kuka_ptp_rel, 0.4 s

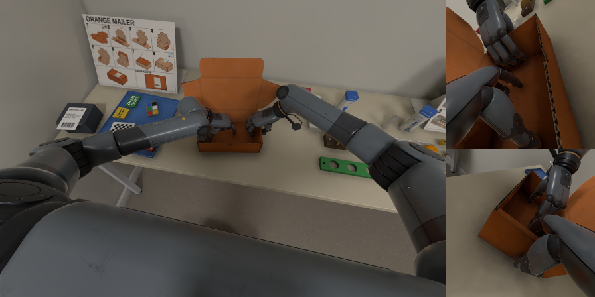R joints 54 29 -64 65 99 -59 -70, 579 -39 23, 1 0 -100, -16 99 0, 16, tips 17 39 122, 26 70 124, 6 72 124, -15 72 120. L joints 28 46 -55 98 52 -40 -8, 548 110 17, 5 2 -100, -56 83 -2, 64, tips 16 9 122, 28 -100 124, 6 -44 75, -13 -40 67. Torso joints 734. Base. Camera 112 13 672, 49 10 -87, 21 -98 0

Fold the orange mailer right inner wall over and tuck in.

R: PTP_REL {A1 -0.45, A2 0.79, A3 0.00, A4 1.47, A5 -0.21, A6 0.62, A7 0.78}
R: GRIP(0.2)
R: SET_thumb({thumb_x -0.2, thumb_y 1.1, thumb_z -0.3})
R: SET_index({index_x -0.5, index_y -1.0, index_z -0.7})
R: SET_middle({middle_x 0.0, middle_y -1.7, middle_z 0.0})
L: PTP_REL {A1 0.52, A2 4.84, A3 3.16, A4 9.41, A5 0.44, A6 -5.60, A7 4.41}
L: GRIP(47.9)
L: SET_thumb({thumb_x 0.4, thumb_y -1.0, thumb_z 0.3})
L: SET_index({index_x 0.3, index_y 5.5, index_z 0.6})
